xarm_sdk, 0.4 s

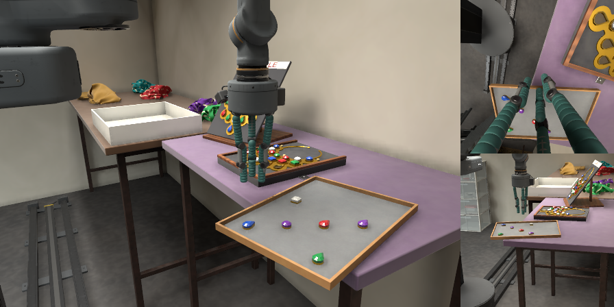R 468 -72 63, -1 0 -100, 51 86 -1, 28. Camera 98 -652 325, 46 84 -30, 87 -49 -3
arm.set_servo_cartesian([467.7, -71.7, 62.7, -179.7, -0.8, 149.5])
arm.set_gripper_position(185)

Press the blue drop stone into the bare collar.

arm.set_servo_cartesian([414.2, -142.1, 49.9, -179.5, -0.7, 149.5])
